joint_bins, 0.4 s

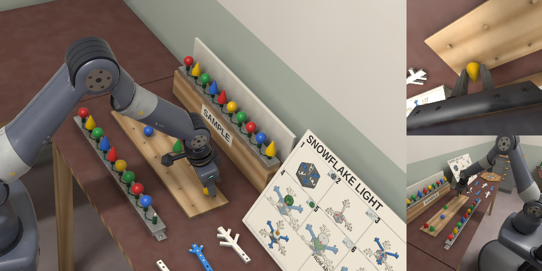R joints -3 48 80 0 34 -1, 625 27 839, 31 2 -95, -5 100 0, 27. Torso joints 460. Camera 72 -1093 2113, 31 68 -66, 94 -32 11

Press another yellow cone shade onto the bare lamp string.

136 90 179 121 114 146 0 128
